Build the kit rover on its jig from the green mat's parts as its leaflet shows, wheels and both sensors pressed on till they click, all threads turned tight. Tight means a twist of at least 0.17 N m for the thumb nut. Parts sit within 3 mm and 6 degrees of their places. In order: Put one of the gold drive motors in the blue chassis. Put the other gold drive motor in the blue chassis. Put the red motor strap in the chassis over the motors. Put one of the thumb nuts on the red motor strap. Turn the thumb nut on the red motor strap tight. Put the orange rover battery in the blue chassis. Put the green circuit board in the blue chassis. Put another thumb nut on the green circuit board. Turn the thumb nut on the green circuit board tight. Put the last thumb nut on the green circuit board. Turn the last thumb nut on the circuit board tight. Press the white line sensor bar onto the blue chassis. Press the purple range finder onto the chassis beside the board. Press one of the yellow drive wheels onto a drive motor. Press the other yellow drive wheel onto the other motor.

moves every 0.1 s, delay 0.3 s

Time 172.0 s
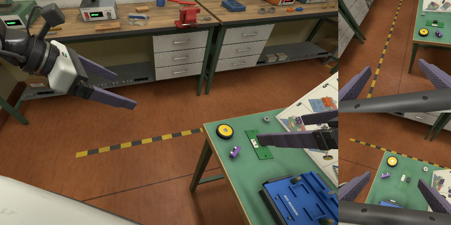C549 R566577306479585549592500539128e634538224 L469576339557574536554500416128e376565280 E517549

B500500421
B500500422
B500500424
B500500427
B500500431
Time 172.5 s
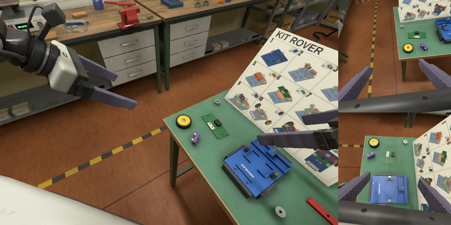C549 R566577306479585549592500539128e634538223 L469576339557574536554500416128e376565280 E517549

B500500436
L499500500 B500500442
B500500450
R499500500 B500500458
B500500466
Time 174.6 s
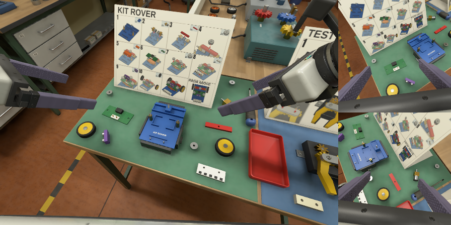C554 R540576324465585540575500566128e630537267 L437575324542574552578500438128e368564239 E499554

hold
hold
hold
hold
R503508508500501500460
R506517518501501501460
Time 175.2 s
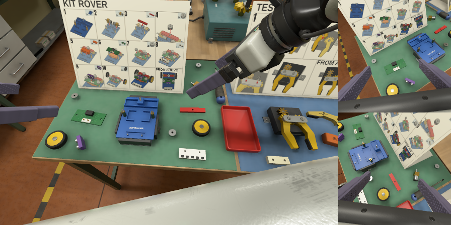C556 R524575331458585533562500578128e623536290 L423574312532574559588500452128e370563216 E489556

R510527528501502501460
R513532534501503501500
R513535536502503502460
R513535536502503502460
R512531533502503501460
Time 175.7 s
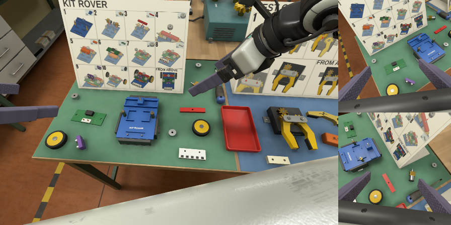C556 R527584340458584534564500577116e624539289 L423574312532574559588500452128e370563216 E489556

R510526528502502501476
R507519520501502501500
R504511512
R502505506
hold
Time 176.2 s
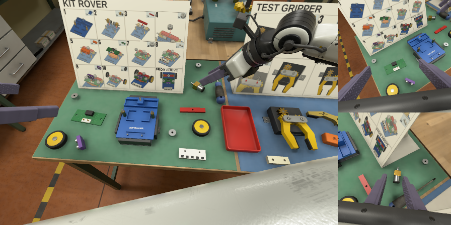C556 R534601357458582538567500574042e624545288 L423574312532574559588500452128e370563216 E489556

hold
hold
hold
R494508504501500500500
R488517509501499500500
R486523511
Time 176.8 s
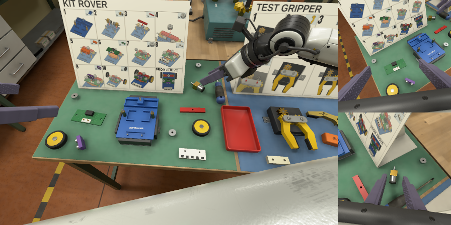C556 R534603359458582539568500573042e623546289 L423574312532574559588500452128e370563216 E489556

R487523511e487509513
R489519509e489506511
R492514506
R496507504
R499502501
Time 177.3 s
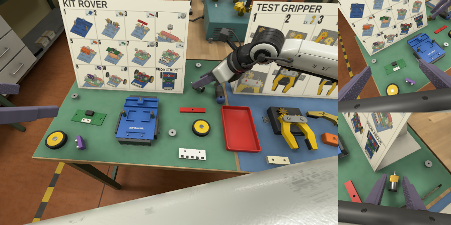C556 R528613364457582539567500574042e618550294 L423574312532574559588500453128e370563216 E489556

hold
R500500500500500500460
R500500500500500500460
R500500500500500500460
hold
R501500500500500500461
hold
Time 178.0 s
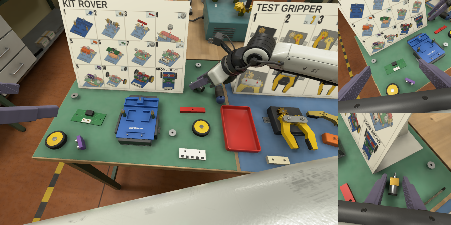C556 R526616366458582539567500574042e616552296 L423574312532574559588500452128e370563216 E489556

R500500500
hold
hold
R499484498500499500500
R498468494
R495460479500496500500
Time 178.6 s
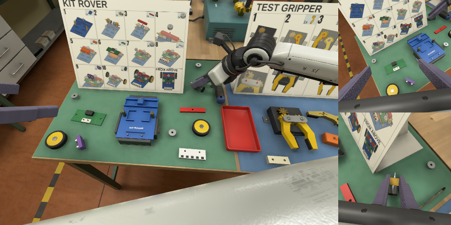C556 R527616366458582539567500574023e616552296 L423574312532574559588500452128e370563216 E489556

R490462461500492500500
R487473447500489500500
R483484440499487500500
R476490439499485500500
R468492444499484500500e494498508
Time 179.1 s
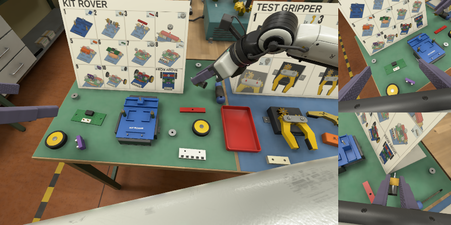C556 R523599353454581536561499579023e619546294 L423574312532574559588500452128e370563216 E489556

R454494460499483500500e477500527
R442495479500483500500
R438496499500485500500
R438497513500487501500
R440497520500488501500
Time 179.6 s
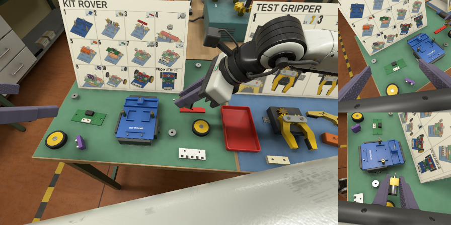C556 R505594326447582521536499593023e617545296 L423574312532574559588500452128e370563217 E489556

R442499522500489501500
R448506521501491501500
R458513518501493501500
R476517512501496501500
R492518505
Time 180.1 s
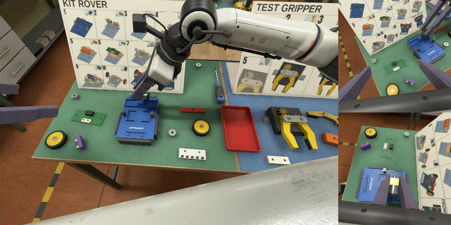C556 R472593334443582506512501599023e587548316 L423574312532574559588500453128e370563216 E489556

R499512502
R500504501500500500500
hold
hold
hold
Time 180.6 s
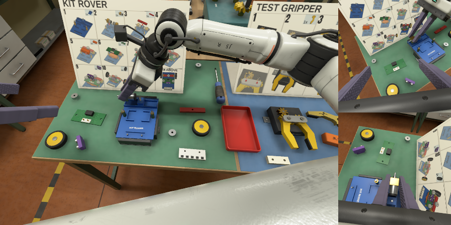C556 R463600338442582504507500600023e575552319 L423574312532574559588500452128e370563216 E489556

R501503501505500500500
R501506501510501500500
R502508500512501500500
R502507499511500500500
R501506499
R501504499
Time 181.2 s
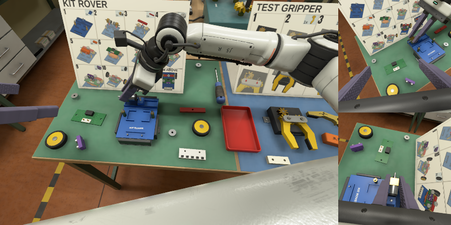C556 R463602338443582508507495600023e575553318 L423574312532574559588500452128e370563216 E489556

R501502499500500499500
R501501498
R501500497499500500500
R501500498498500500500e503498500
R501501500493500500500e500497501
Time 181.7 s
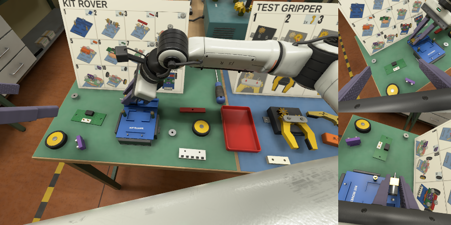C556 R464605338443580518507483598023e577554318 L423574312532574559588500452128e370563216 E489556

R501503501489500500500
R501504502489500500500
R500505502492500501500
R500504502
R500503501499500500500
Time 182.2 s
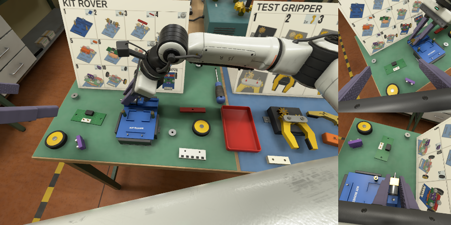C556 R464605338443581510507492599023e577553318 L423574312532574559588500452128e370563216 E489556

R500502501
hold
hold
R500500501500500500513
hold
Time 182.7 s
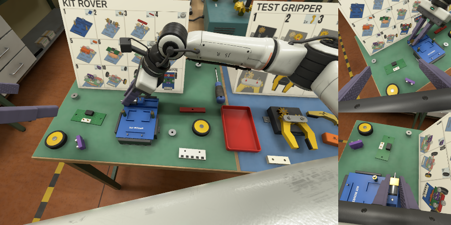C556 R464607338442582504507500600023e576555318 L423574312532574559588500452128e370563217 E489556

hold
hold
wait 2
R506487500500502500506
R516475500500504500500
R537479501500510498500
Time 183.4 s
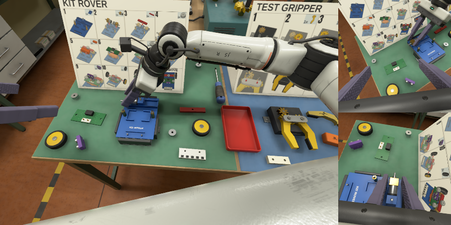C556 R464607339442582504507500600036e576554318 L423574312532574559588500452128e370563217 E489556

R557492502499515497500
R565498502499517497500
R567501502499517497500e552492474
R567502502499517497500e549490470
R567502501498518497500e547489466
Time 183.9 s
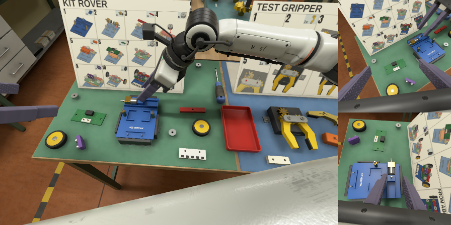C556 R483599339446583514525500597042e589550315 L423574312532574559588500452128e370563216 E489556

R567502500497518497500
R568502500497518496500
R568502499497518496500
R567501497498518497500
R567501494498518497500
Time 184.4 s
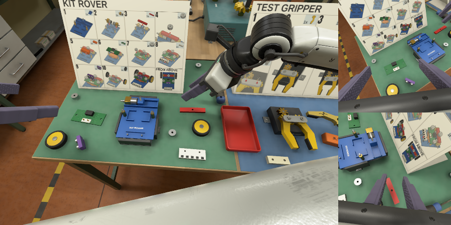C556 R520600340458586528556500583042e617545297 L423574312532574559588500452128e370563216 E489556

R567502491497518497500
R567502489496519498500
R566501486497519498500
R565501483497518498500e508485446
R565501482496519498500e504488448
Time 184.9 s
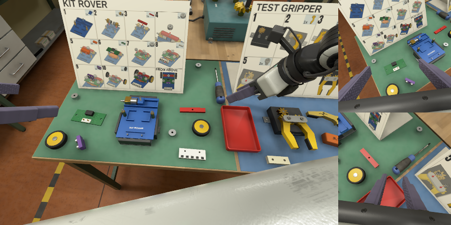C556 R557600336473589537581500559042e634538269 L423574312532574559588500452128e370563216 E489556

R564501480496519498500
R563501478496519498500
R563501476496519499500
R562501474496519499500e491490458
R561501472496519499500e489492464
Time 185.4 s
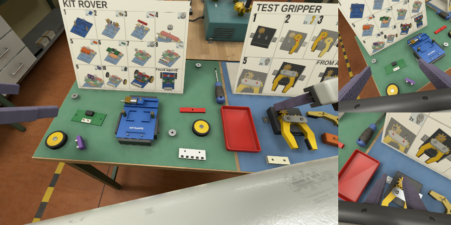C556 R593601326490592538597500526042e638529239 L423574312532574559588500452128e370563216 E489556

R560500471497519499500e488493468
R559501469497519499500e488494472
R558501469496519500500e490494478
R553501470496517500500e491494482
R546500473497515500500e493497487
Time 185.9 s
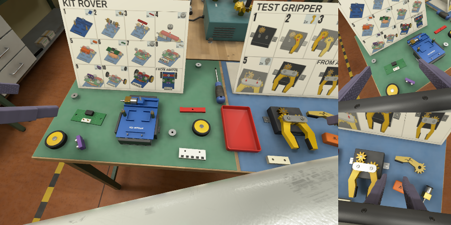C556 R627601311503594533599500490042e632524217 L423574312532574559588500452128e370563216 E489556

R535500479498511500500
R522500487498507500500
R511500494499504500500
R503500499
hold
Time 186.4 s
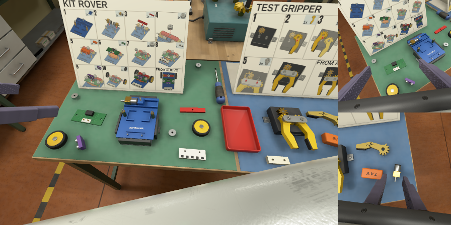C556 R651601297510596527593500463042e628522208 L423574312532574559588500452128e370563216 E489556

hold
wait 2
R499511504
R498522507
R500527509
R501527508
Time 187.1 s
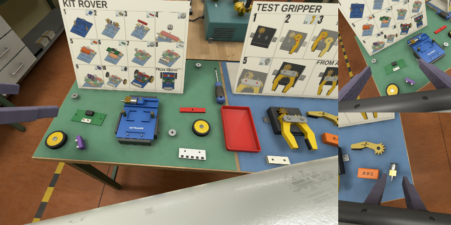C556 R653601296511596526592500461042e627522207 L423574312532574559588500452128e370563216 E489556

R502523506
R502517504e504507507
R501509502
R500502501
hold
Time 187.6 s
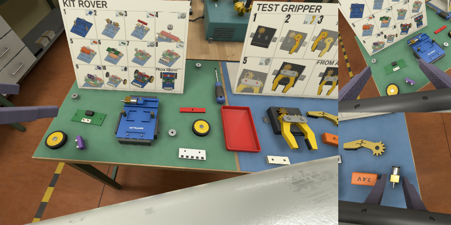C556 R653615300511596526592500461042e631524214 L423574312532574559588500452128e370563216 E489556

R500500500499500499460
R500500500499500500460
R500500500500499500460
hold
R500500500500500500477
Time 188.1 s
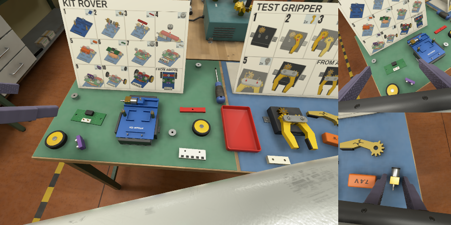C556 R654617301511596525592499461042e632525215 L423574312532574559588500452128e370563217 E489556

hold
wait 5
R498483500
R493467502500498500500
R477460505500493500500e495494490
R460462510500487500500e497497494
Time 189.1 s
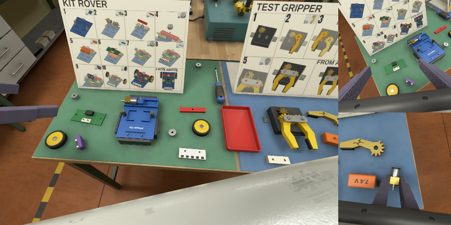C556 R653617301511596525592500462023e632525215 L423574312532574559588500452128e370563217 E489556

R446475513500482500500e500497500
R438489514500479501500e504502510
R434496515500479501500e507504516
R434498516500479501500e510505522
R434498515500478501500e511506530
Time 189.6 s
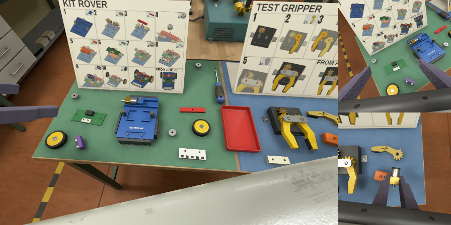C556 R637599305507596527598499479023e630522212 L423574312532574559588500453128e370563217 E489556

R434497515500478501500e512508537
R434498514500479501500e511511545
R434498514500479501500
R435498514500479501500
R435497514500479501500
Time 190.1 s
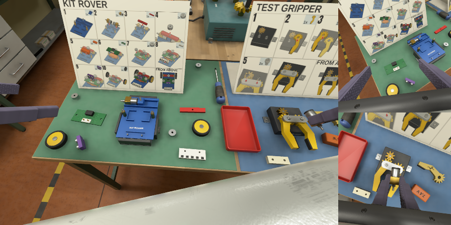C556 R601597313495596527598499520023e635525227 L423574312532574559588500453128e370563216 E489556

R434497514500478500500
R435497514500478500500
R435497514500479501500
R434497514501479501500e466518566
R434497513501479501500e459513561
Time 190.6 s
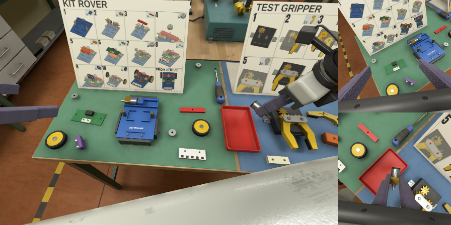C556 R565596321485596522582499557023e636535262 L423574312532574559588500453128e370563216 E489556

R435497513500479501500e454508555
R435497513500478501500e448508549
R435497513501478501500e446506542
R435497513501479501500
R437498513501480501500
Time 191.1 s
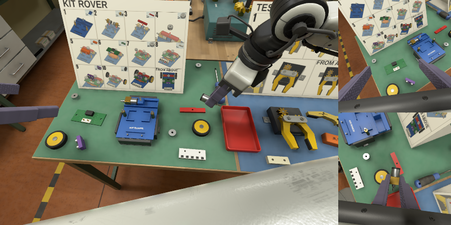C556 R529595328477596514552500585023e615544299 L423574312532574559588500453128e370563216 E489556

R444506511500482501500
R455514509501485501500
R474518506501491501500
R491518503
R500512501
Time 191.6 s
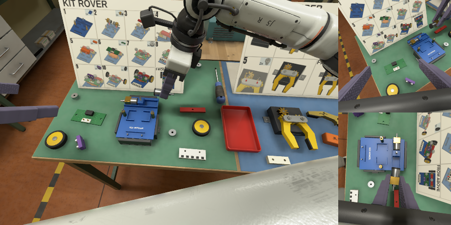C556 R494595335474596503516501599023e584546317 L423574312532574559588500453128e370563217 E489556

R501504500500500501500
hold
hold
hold
R500503501505500500500
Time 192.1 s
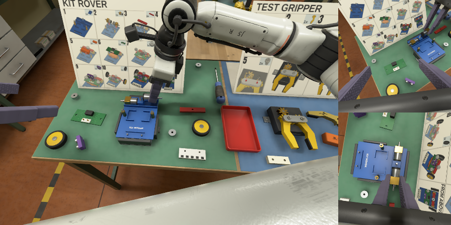C556 R487602336473596502507500600023e578549318 L423574312532574559588500452128e370563216 E489556

R500507500510500499500
R500508499511501499500
R499507500510501500500
R499506500506500500500
R499504500
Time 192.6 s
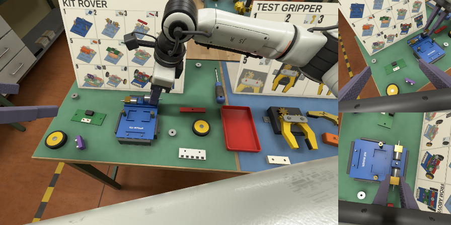C556 R487604336473596511507490599023e579550318 L423574312532574559588500452128e370563216 E489556

R498502498
R498501497
hold
R499500499498500500500
R500501500492500500500
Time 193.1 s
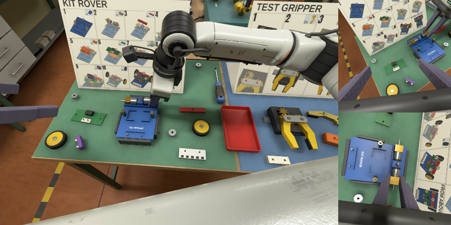C556 R487606336474595519508483598023e579551318 L423574312532574559588500452128e370563216 E489556

R500502500488500501500
R500504501490500501500
R501505501493500501500
R501504501
R501503501
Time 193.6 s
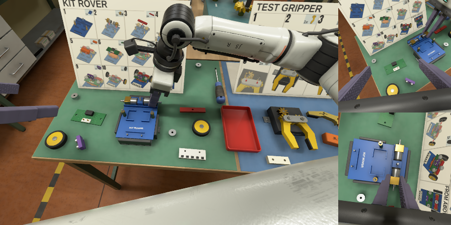C556 R487607336473596506508495600023e578551318 L423574312532574559588500452128e370563216 E489556

R501502501
hold
hold
R501501501500500500513
hold
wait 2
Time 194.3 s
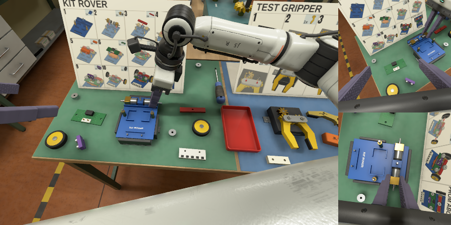C556 R487608337472596502508500600023e578552318 L423574312532574559588500452128e370563217 E489556

hold
hold
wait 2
R504488500
R512477500500499502500
R531482499500499505500
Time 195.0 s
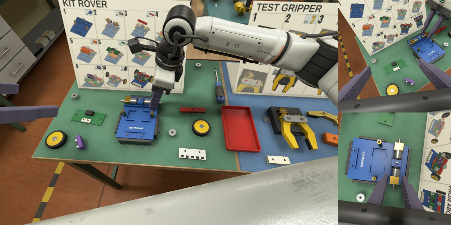C556 R487609337472596502508500600036e578553318 L423574312532574559588500452128e370563217 E489556

R549495499500499508500
R556502499500498510500
R556504498500497509500
R551505498500498508500
R544505499500499507500
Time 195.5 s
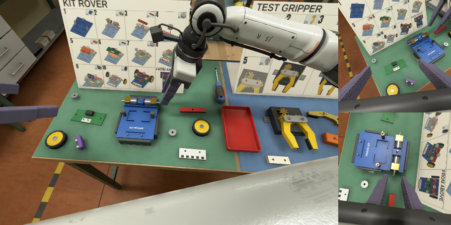C556 R500602336465594502507500600036e594551312 L423574312532574559588500452128e370563216 E489556

R532503499500499505500
R520502499500499503500
R509501500
hold
hold
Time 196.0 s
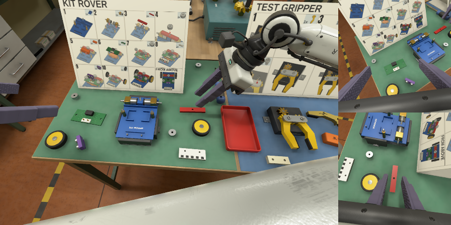C556 R525604336452587502503500600036e620551292 L423574312532574559588500452128e370563216 E489556

hold
R501501500
hold
R500500500
hold
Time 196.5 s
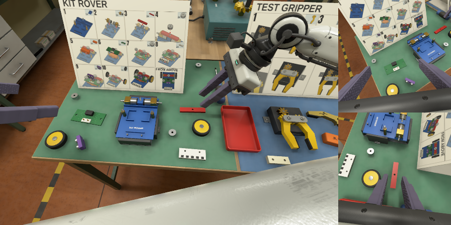C556 R528604336451587502503500600036e621550290 L423574312532574559588500452128e370563216 E489556

R499501500
R494510500500500501500
R489519501
R486524501e491508508
R485525501500499500500
R488521501
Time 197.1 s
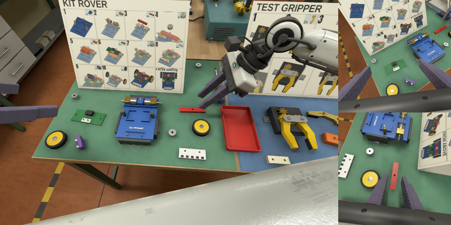C556 R526608336450587501503500600036e621551290 L423574312532574559588500452128e370563217 E489556

R492515500
R496508500
hold
hold
R500499500500500501464
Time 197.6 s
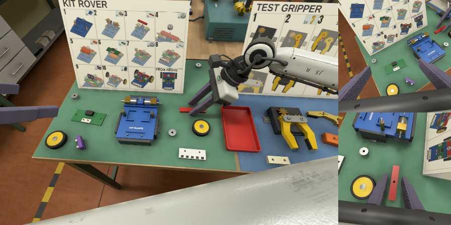C556 R520618336450587501502500600036e616556294 L423574312532574559588500452128e370563216 E489556

hold
R500500500
hold
hold
hold
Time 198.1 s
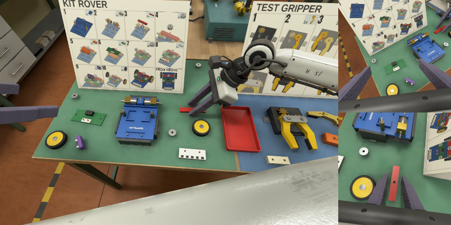C556 R520619336449586501502500600026e616556294 L423574312532574559588500452128e370563216 E489556

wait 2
R499485500
R495469500
R482459500500501499500
R467456501
R454464502500501500500
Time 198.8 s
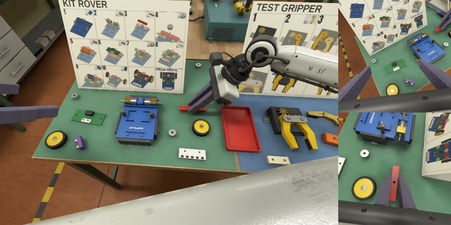C556 R519614336449586501502500600017e617556294 L423574312532574559588500452128e370563216 E489556

R445475502500502500500
R441482502500502500500e452495532
R441485502500502501500e449493528
R447495501500502501500
R457506501501502501500
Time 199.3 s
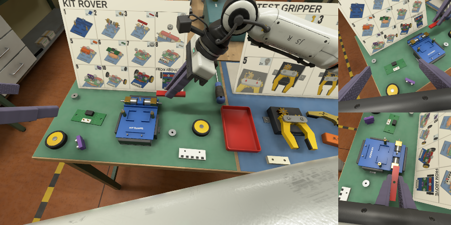C556 R500596337450587502504500600017e602552308 L423574312532574559588500453128e370563216 E489556

R475514501
R491517501
R499511501
R501504500
hold
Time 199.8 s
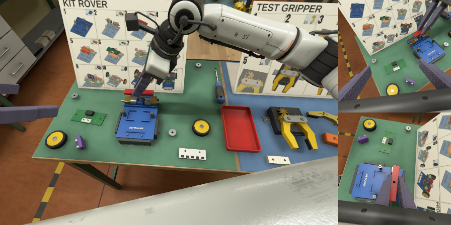C556 R475597337450587504507500600017e580552317 L423574312532574559588500453128e370563216 E489556

R500500500
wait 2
R500503500
R500507500
R500507500
R500505500
